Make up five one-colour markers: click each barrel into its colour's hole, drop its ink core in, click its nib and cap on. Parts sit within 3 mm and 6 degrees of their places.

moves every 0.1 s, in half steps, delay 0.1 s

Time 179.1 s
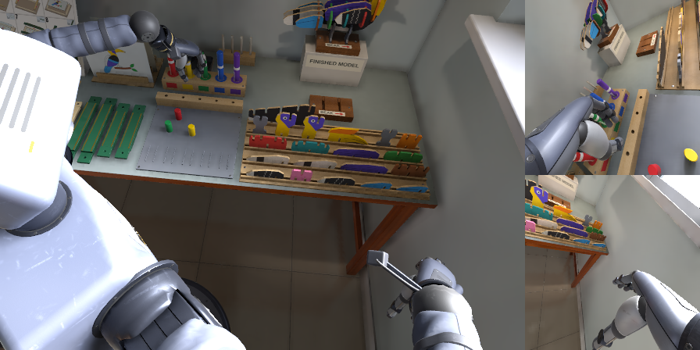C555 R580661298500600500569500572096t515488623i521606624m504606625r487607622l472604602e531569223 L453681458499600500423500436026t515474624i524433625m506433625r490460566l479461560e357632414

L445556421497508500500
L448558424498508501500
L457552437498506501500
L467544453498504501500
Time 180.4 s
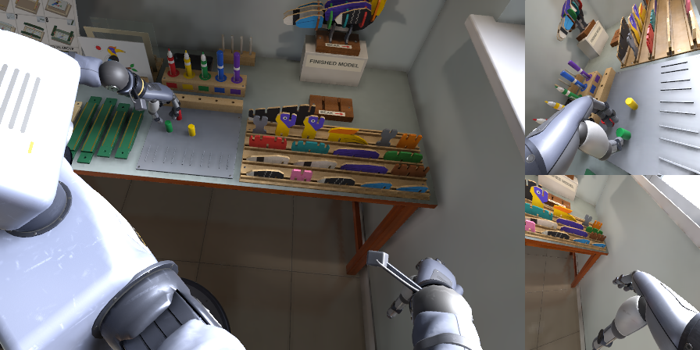C555 R580661298500600500569500572096t515488623i521606624m504606625r487607622l472604602e531569223 L438698436499600500419499441026t515474624i524433625m506433625r490460566l479461560e344622406

L499536498
L500528500t500497500i500503500m500504500
L498518501t500496500m500505500
L500508500t500496500i500504500m500505500
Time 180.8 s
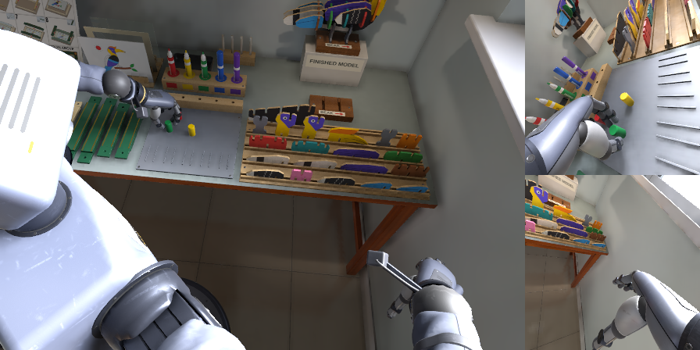C555 R580661298500600500569500572096t515488623i521606624m504606625r487607622l472604602e531569223 L438705436500600500419500442021t515471624i524435625m506436625r490460566l479461560e346625407

L500502500t500496500i500504500m500505500
Lt500497500m500505500
Lt500501500i500504500m500501500
L501496502i500504500
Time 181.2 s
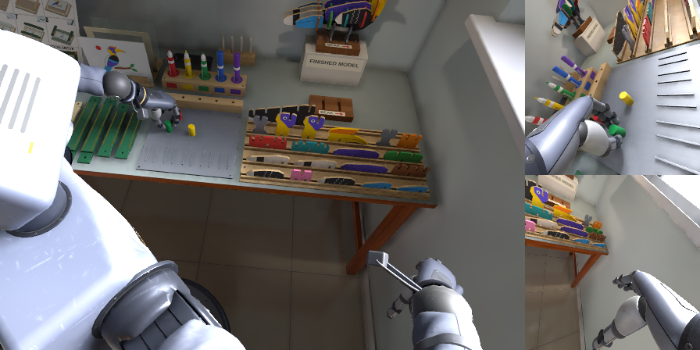C555 R580662298500600500569500572096t515488623i521606624m504606625r487607622l472604602e531569223 L438706436500600500419500442016t516470624i524438625m506439626r490460566l479461560e346625407

L503470508i500504500m500499499
L507440520499498498500
L517426542500496500500t500494499i499501500m500503499l500500499
L528426564500494500500t500491498i499501499m500505499r500500497l500500497
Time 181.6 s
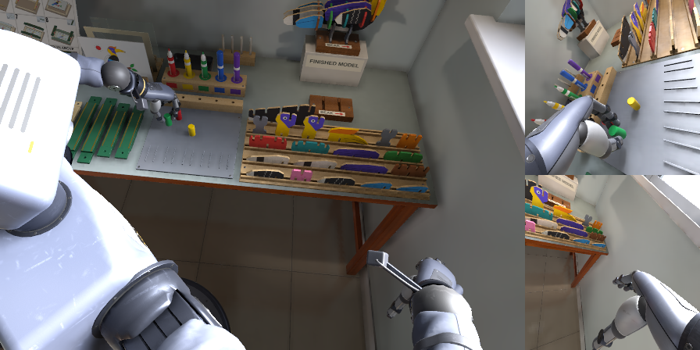C555 R580661298500600500569500572096t515488623i521606624m504606625r487607622l472604602e531569223 L440695441500600500420500441016t515471624i524441626m506439625r490460566l479461560e345623407

L536434578500494500500t501493498m500504499l501500497
L538442587500492500500t501493499i500503499m500504499r500500497
L538450589500492500500t501493498i500504499r500500497l501499498e555532533
L539454591500492500500t500491498m500505498l500500498
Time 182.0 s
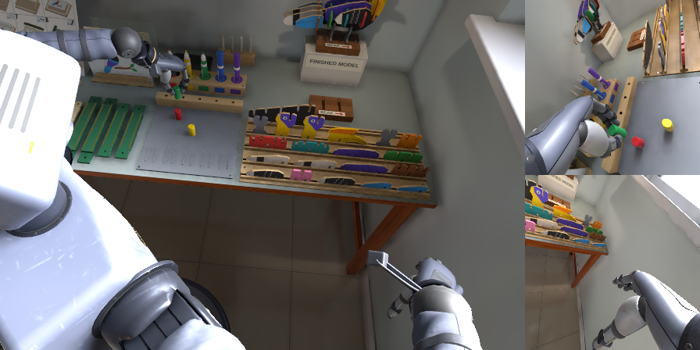C555 R580662298500600500569500572096t515488623i521606624m504606625r487607622l472604602e531569223 L446684456500600500422500437014t515469624i524440625m506440625r490460563l479461557e351628411

L539458591500492500500i499504499r500500497l500500498
L540462593502492499500t501490497i499505498m500506497r500500497l500500498
L541464594503490500500t501488497m500507497l500499498
L539466591501490502500i499505498r500499498l500499498
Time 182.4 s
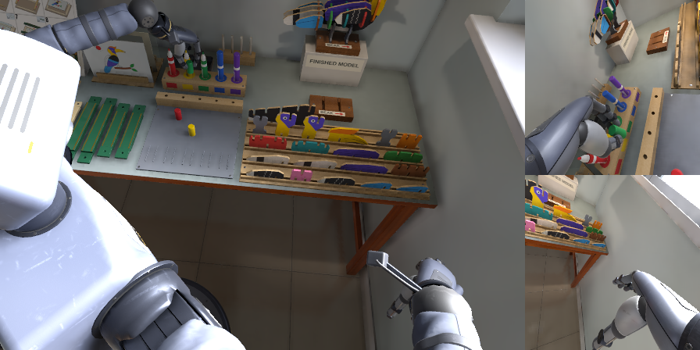C555 R580662298500600500569500572096t515488623i521606624m504606625r487607622l472604602e531569223 L455675476501600499426500433013t515469624i524441625m506440625r491460559l479460554e366635418

L533472577503492500500l500499498
L526480561503494500500r499499498
L513488538l500499499
L504494519
